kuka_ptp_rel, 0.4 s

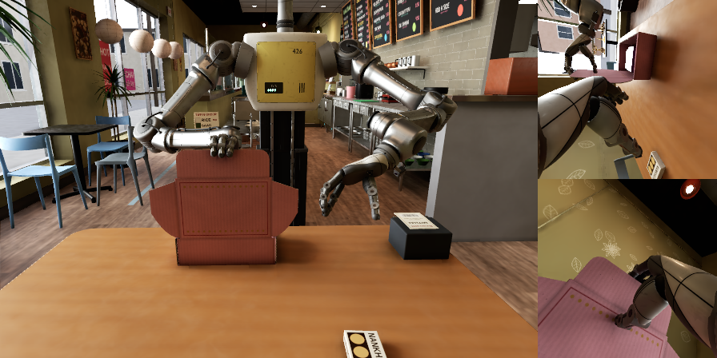R joints 24 43 -51 119 117 63 -86, 664 -173 1003, 95 0 -32, 32 0 95, 65, tips 12 11 134, 25 92 136, 7 91 136, -11 91 131. L joints 44 46 -52 97 84 -37 -86, 707 112 907, 67 -25 -70, 35 94 0, 96, tips 10 3 135, 25 -109 136, 7 -109 136, -11 -109 131. Torso joints 792. Base. Camera 1420 -93 1193, -96 2 -28, 2 100 0

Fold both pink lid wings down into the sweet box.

R: PTP_REL {A1 -1.87, A2 -3.24, A3 -2.56, A4 -6.17, A5 -17.55, A6 1.70, A7 10.10}
R: GRIP(43.9)
R: SET_thumb({thumb_x -0.1, thumb_y 12.3, thumb_z -1.0})
R: SET_index({index_x 0.1, index_y -5.4, index_z -0.1})
R: SET_middle({middle_x 0.0, middle_y -4.9, middle_z -1.0})
R: SET_ring({ring_x 0.0, ring_y -4.9, ring_z 0.0})
L: PTP_REL {A1 0.04, A2 -0.05, A3 0.00, A4 -0.14, A5 0.11, A6 -0.03, A7 -0.12}
L: GRIP(80.1)
L: SET_thumb({thumb_x 0.0, thumb_y -15.4, thumb_z 1.4})
L: SET_index({index_x 0.0, index_y 7.6, index_z 1.9})
L: SET_middle({middle_x 0.0, middle_y 2.6, middle_z 0.0})
